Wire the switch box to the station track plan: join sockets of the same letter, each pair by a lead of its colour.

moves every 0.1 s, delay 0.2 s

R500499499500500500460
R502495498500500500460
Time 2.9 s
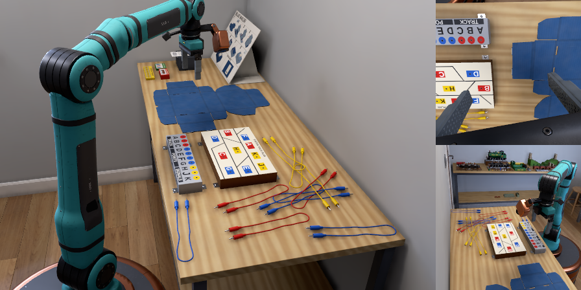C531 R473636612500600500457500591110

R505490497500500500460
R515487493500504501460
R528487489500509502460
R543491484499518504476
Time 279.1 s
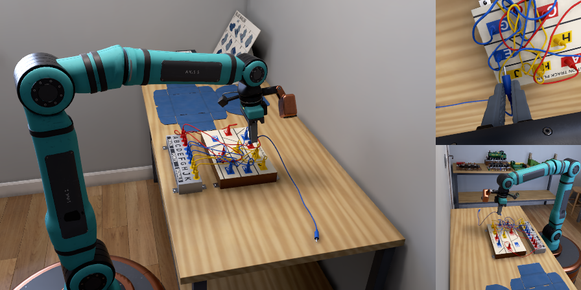C531 R525663537510599501481501598011

R450504574508493475500
R452510573509493475500
R454516570509493475500
R463525561509493478500
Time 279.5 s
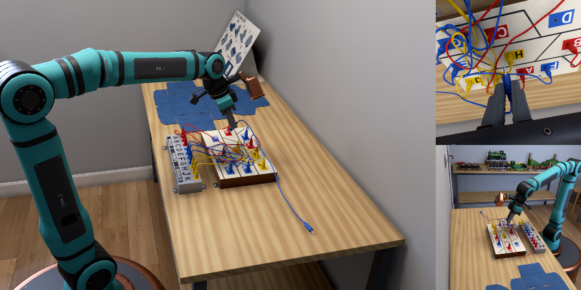C531 R508663562539592509475502597011

R472532549508494482500
R485535532
R494534517503497494500
R500526506
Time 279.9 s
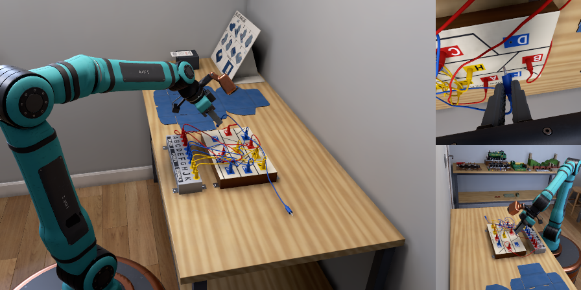C531 R499669579557580517470501595011

R502516501
hold
hold
hold
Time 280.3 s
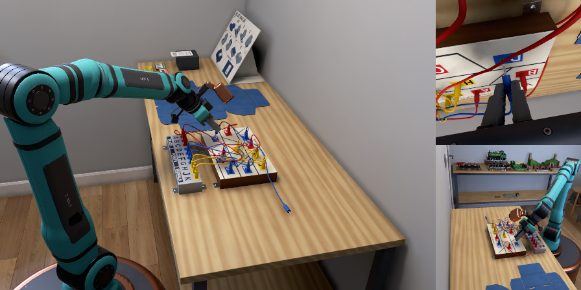C531 R498679583561577521467500594011

hold
hold
hold
R500499498
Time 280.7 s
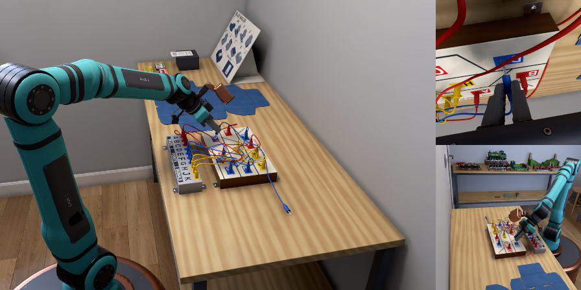C531 R498679584561577521467500594011

hold
hold
hold
hold
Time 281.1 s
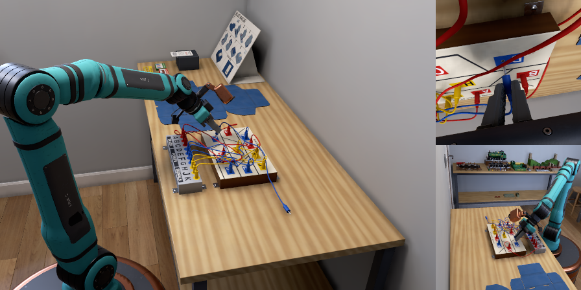C531 R498679583561577521467500594011

hold
hold
R500503499
R500508499
